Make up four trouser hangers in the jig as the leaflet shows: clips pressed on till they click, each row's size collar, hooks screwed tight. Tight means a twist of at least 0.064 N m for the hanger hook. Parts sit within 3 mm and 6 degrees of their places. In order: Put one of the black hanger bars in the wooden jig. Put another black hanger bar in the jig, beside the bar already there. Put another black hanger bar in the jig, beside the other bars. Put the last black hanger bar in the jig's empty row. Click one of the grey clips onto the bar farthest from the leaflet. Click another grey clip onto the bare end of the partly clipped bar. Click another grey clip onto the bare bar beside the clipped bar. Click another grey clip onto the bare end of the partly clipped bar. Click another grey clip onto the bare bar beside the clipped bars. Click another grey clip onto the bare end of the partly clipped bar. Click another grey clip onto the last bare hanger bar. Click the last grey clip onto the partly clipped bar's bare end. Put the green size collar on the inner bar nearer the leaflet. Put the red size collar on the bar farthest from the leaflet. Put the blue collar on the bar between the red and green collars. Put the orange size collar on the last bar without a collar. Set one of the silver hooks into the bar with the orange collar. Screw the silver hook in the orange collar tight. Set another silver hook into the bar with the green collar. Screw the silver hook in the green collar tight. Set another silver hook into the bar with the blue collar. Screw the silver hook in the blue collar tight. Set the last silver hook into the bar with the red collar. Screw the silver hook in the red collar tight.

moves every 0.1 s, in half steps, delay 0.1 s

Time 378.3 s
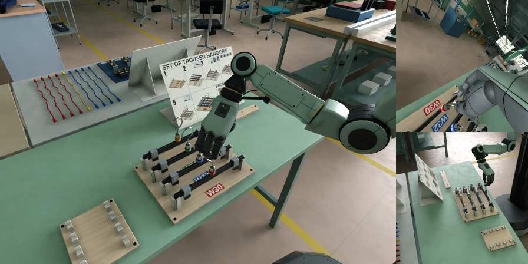C539 R518630386488599505446497416014t520540649i527573650m505573650r484574645e605591365

R496500498490570498500
R494500498490568494500t500500499
R494502500492568494500
R494500500492570494500
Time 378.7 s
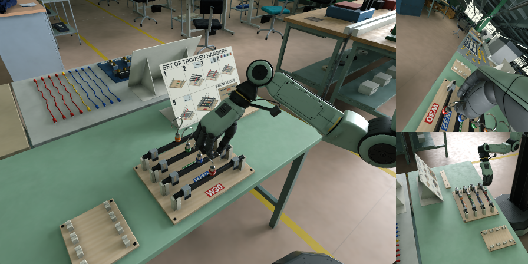C539 R517630385493600502411495455015t519539649i527573650m505573650r484574645e615595358

R496498498494568494500
R496498498496566494500
R496500500498566496500t500501500
R494500502500564498500
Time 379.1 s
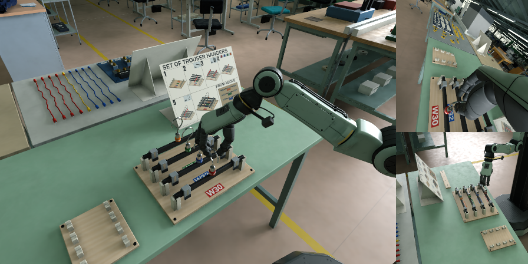C539 R516630385499600499400499505015t519539648i527573650m505573650r484574645e620597352

R494500500500562500500
R496500500500564500500t500502500
R498500502502564502500
R498500502502562504500
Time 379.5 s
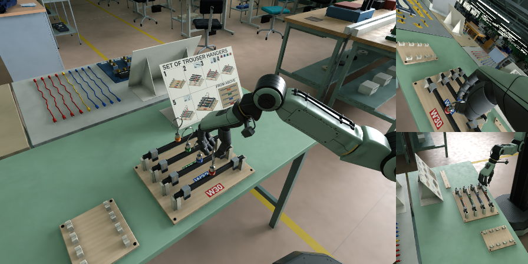C539 R515630385499600499414500552015t519539649i527573650m505573650r484574645e622598349

R498500502502562506500
R498500502502564508500
R500500502502566510500t501501500
R500500502500568510500m501500500
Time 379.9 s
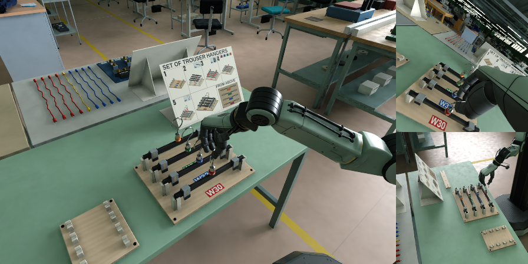C539 R515630386494600501449496586014t519540649i527573650m505573650r484574645e620598347

R500500502498566510500
R500500504498560508500
R500500504496552506500m500498499
R500500502496542506500m499497499
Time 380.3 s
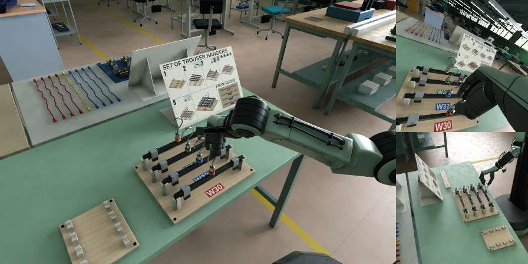C539 R515630387487599504494495600017t518538649i527573650m506575650r484574645e613596346

R500502502496536504500t503503499
R500502502496530502500t504504499m499496499
R500502500498522500500t505505499
Rm500495499
